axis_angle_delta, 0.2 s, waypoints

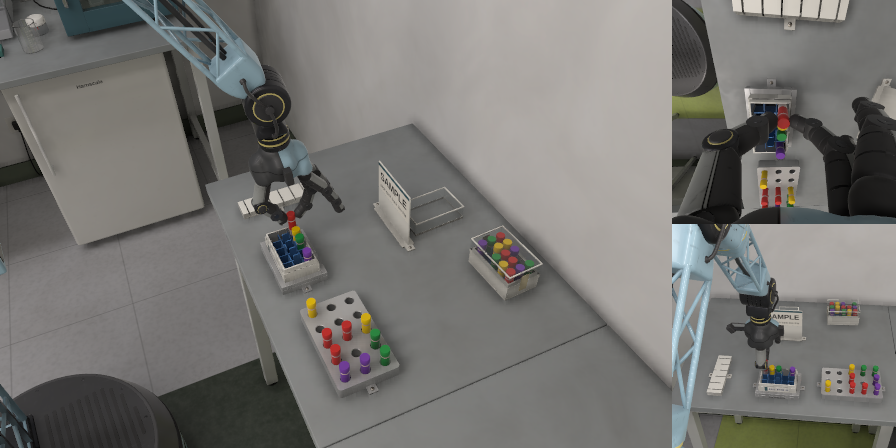R 685 -160 105, 6 0 -100, 99 -13 6, 13, tips 0 -20 176, 30 97 176, 0 16 178, -30 95 176. Base. Camera 349 -1009 910, 34 65 -68, 86 -50 -5

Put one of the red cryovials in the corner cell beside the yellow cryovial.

position: 0.1 0.1 -2.2; rotation: -0.08 -0.95 0.30 0.1; gripper: 0.0; thumb: 0.0 0.7 -0.2; index: 0.0 0.0 0.0; middle: 0.0 -1.2 -0.4; ring: 0.0 0.0 0.0
base: 0.0 0.0 0.0
